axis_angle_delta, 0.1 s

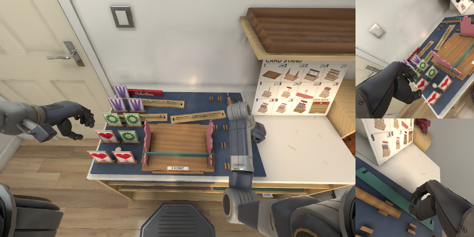R 451 -336 47, 0 -1 -100, -3 -100 1, 6, tips 16 33 123, 23 54 125, 6 54 124, -10 41 62, -21 40 56. L 348 290 280, 0 0 -100, -95 32 0, 30, tips 15 -24 124, 21 -69 125, 4 -69 125, -12 -70 122, -28 -72 109. Base. Head 0 54. Camera 105 1 682, 58 0 -81, 0 -100 0

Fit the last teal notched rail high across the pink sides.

right position: 0.0 0.1 0.2; gripper: 0.3; thumb: -0.1 0.2 0.1; index: 0.0 -0.2 0.1; middle: 0.0 -0.3 0.1; ring: 0.0 -0.1 0.4; little: 0.0 -0.1 0.3
left position: 0.0 0.0 0.0; gripper: 3.0; thumb: 0.0 0.0 0.0; index: 0.0 0.1 0.0; middle: 0.0 0.0 0.0; ring: 0.0 0.0 0.0; little: 0.0 0.0 0.0
base: 0.0 0.0 0.0
